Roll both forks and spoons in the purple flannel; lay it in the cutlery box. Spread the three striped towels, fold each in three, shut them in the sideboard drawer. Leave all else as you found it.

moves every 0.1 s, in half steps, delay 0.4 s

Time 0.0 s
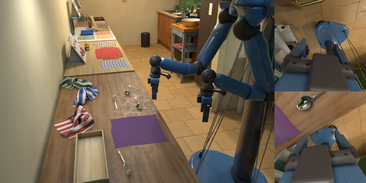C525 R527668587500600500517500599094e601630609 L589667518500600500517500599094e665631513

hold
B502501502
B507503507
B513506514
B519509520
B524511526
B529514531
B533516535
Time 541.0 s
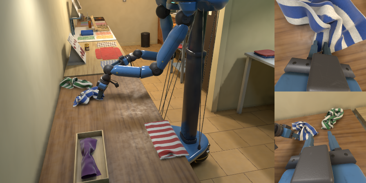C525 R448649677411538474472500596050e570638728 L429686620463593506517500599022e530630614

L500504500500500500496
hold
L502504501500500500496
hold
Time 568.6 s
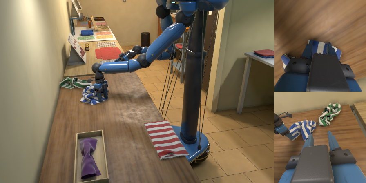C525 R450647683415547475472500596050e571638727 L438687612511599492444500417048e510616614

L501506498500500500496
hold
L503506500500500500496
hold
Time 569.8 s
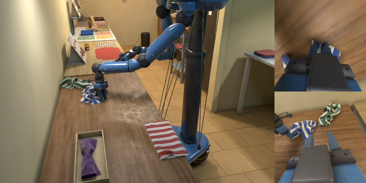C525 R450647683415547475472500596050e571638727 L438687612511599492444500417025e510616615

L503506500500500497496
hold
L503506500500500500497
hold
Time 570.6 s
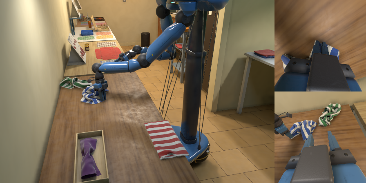C525 R450647683415547475472500596050e571638727 L438687612511599492444499417010e510616615

hold
hold
hold
L501506498500500500505
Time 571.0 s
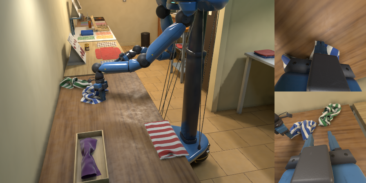C525 R450647683415547475472500596050e571638727 L438687612511599492444500417003e510616615

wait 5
L501502498500500500490
L500496500503500502500
L497484500505502506500
L495472504506504509500
L492462507509506512500
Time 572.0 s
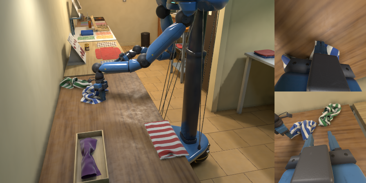C525 R450647683415547475472500596050e571638727 L438687612511599492443499418003e510616615

L492452507509508514500
L492446507504516515500
L491442506495526516500
L490436507491530518500
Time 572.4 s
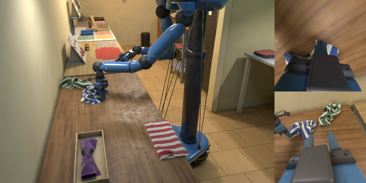C525 R449647683416547475472500596050e571638727 L437682613505600496442499419003e514620614

L491432508491530518500
L490428507491530518500
L490428507490530517500
L491432506490530517500
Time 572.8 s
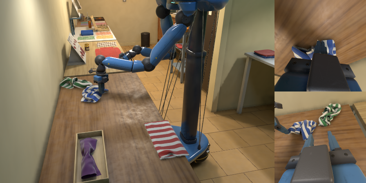C525 R449647683415547475472500596050e571638727 L435671614493600497433494426003e518623614

L490436503490530517500
L492438501485528516500
L492440497481528516500
L492444497479526514500
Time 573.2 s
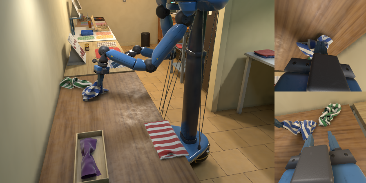C525 R449647683415547475472500596050e571638727 L433656616478597494420478445003e521625615

L494446498479526514500
L494448498479526514500
L492448497479526514500
L492448497479526514500
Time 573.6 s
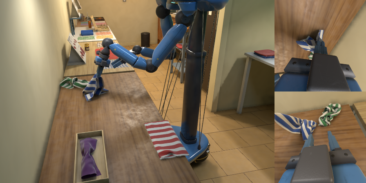C525 R449647683415547475472500596050e571638727 L431640616462592489413461470003e522626617

L494448498479526514500
L493450500479526514500
L494450501479526514500
L494450501478526516500
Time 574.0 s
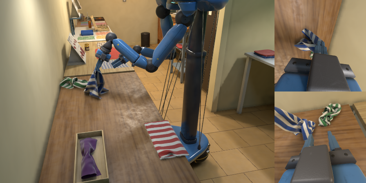C525 R449647683415547475472500596050e571638727 L429630615451586484414449492003e523626618

L494450501478526516500
L496448499479526514500
L496448499479526514500
L496448499476522515500
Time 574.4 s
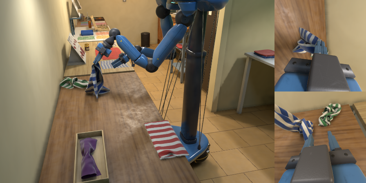C525 R449647683415547475472500596050e571638727 L428618615439577482421441518003e523626619

L498448499470516513500
L498446499469514512500
L497446498469512512500
L498448496469512512500
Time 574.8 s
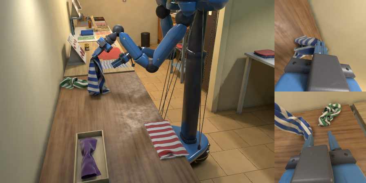C525 R449647683415547475472500596050e571638727 L427607615427566484435438543003e524627618

L498448496468512513500
L498446496468512513500
L500446497466512512500
L500446497467512510500
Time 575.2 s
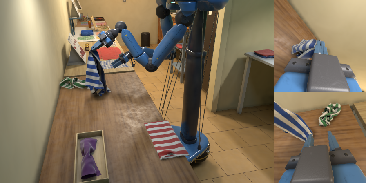C525 R449647683415547475472500596050e571638727 L426595615419555479446444563003e523626620

L500446497469512512500
L501446496468514513500
L501448496468514513500
L500448497468512513500
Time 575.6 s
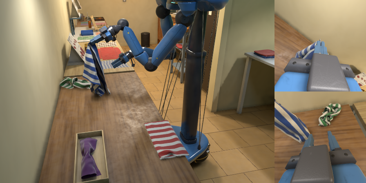C525 R449647683415547475472500596050e571638727 L426583614412541475458458581003e522625621

L500448497469512512500
L501454498470510510500
L501460498476510509500
L501470498482508507500
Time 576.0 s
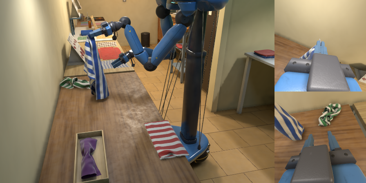C525 R449647683415547475472500596050e571638727 L426571613406526476470476592003e521625621

L501482498489504504500
hold
hold
hold
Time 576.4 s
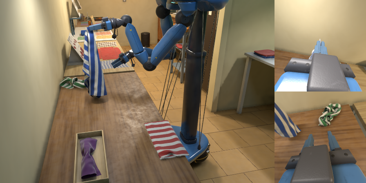C525 R449647683415547475472500596050e571638727 L426560612403512480480497598003e520624619

hold
hold
hold
hold
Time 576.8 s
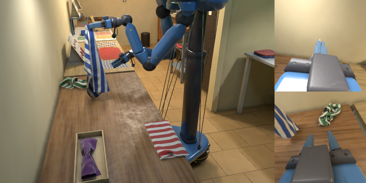C525 R449647683415547475472500596050e571638727 L426559612402510481481500598003e520624619

hold
hold
L502498501
hold
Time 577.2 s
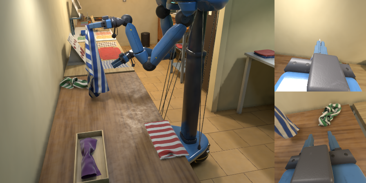C525 R449647683415547475472500596050e571638727 L426559612402510481480500598003e520624619

hold
hold
hold
hold
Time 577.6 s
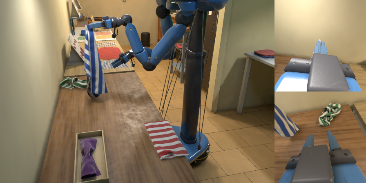C525 R449647683415547475472500596050e571638727 L426559612402510481480500598003e520624619

hold
hold
hold
hold
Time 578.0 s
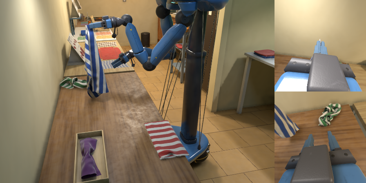C525 R449647683415547475472500596050e571638727 L426559612402510481480500598003e520624619

hold
hold
hold
hold
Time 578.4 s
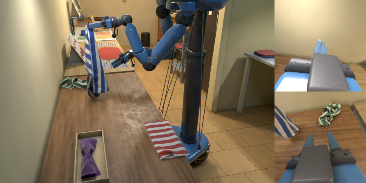C525 R449647683415547475472500596050e571638727 L426559612402510481480500598003e520624619

hold
hold
hold
hold
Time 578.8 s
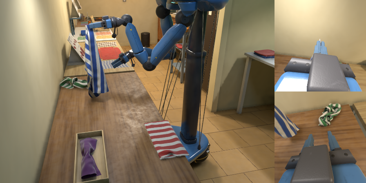C525 R449647683415547475472500596050e571638727 L426559612402510481480500598003e520624619

hold
hold
hold
hold
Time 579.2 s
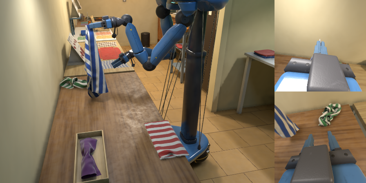C525 R449647683415547475472500596050e571638727 L426559612402510481480500598003e520624619

hold
hold
hold
hold
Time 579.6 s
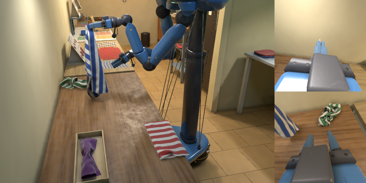C525 R449647683415547475472500596050e571638727 L426559612402510481480500598003e520624619

hold
hold
hold
hold
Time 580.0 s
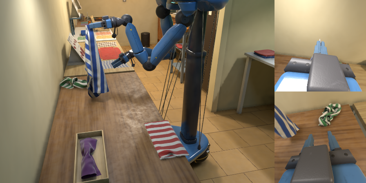C525 R449647683415547475472500596050e571638727 L426559612402510481480500598003e520624619

hold
hold
hold
hold
hold
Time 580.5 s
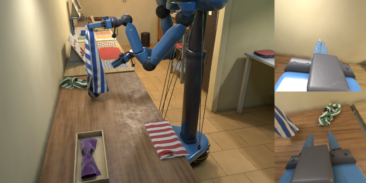C525 R449647683415547475472500596050e571638727 L426559612402510481480500598003e520624619

hold
hold
hold
R498490496500498503478
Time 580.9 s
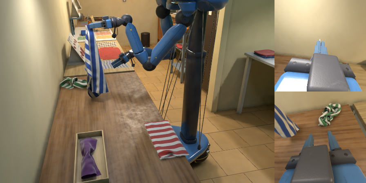C525 R449647683415547475472500596050e571638727 L426559612402510481480500598003e520624619

R493478490499492504500
R486462482498484503500
R480446473498476503500
R476436465496470505500
R474432458495468506500
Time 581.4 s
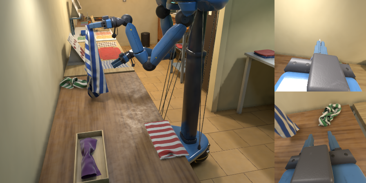C525 R449646682415546474470500595050e570638726 L426559612402510481480500598003e520624619

R472434451497466508500
R472440447497466508500
R472446444495468506500
R470452440496470505500
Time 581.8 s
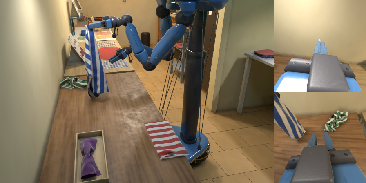C525 R444634675420542457452501588028e560640721 L426559612402510481480500598003e520624619

R468456433499470502500
R467458425497472500500
R469462422497472500500
R471466423499472502500
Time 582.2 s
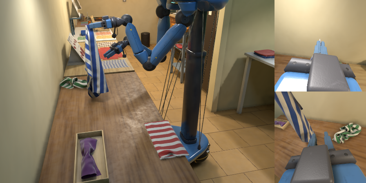C525 R439622665430537439434500575028e546641717 L426559612402510481480500598003e520624619

R473476432499474502500
R477488440497478500500
R478498449497488500500
R481506456
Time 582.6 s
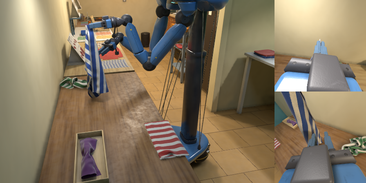C525 R430612647447535423417500556028e522636710 L426559612402511481480500598003e520624619

R484512465
R488514473
R492512484
R496508492
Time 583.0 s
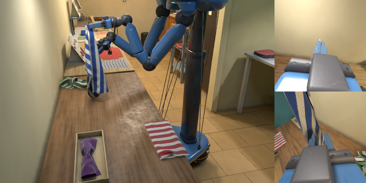C525 R425610635458534416411500545028e514632706 L426559612402511481480500598003e520624619

R500504497
hold
hold
hold
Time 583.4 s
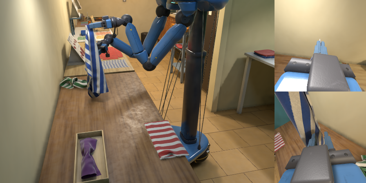C525 R422613628458534416411500545028e512631703 L426559612402510481480500598003e520624619

hold
hold
R502498501
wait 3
R499502494
R496504489
R492506481
R488508476
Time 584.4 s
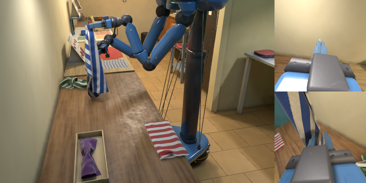C525 R422613628457534416411500545028e513631703 L426559612402510481480500598003e520624619

R488510473
R488510473
R488510473
R488510476
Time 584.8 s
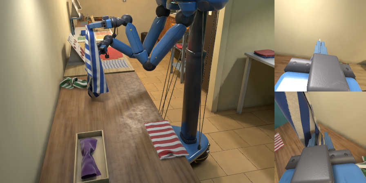C525 R421614626457534416411500545028e512630702 L426559612402510481480500598003e520624619

R492506481
R495504486
R498502493
hold
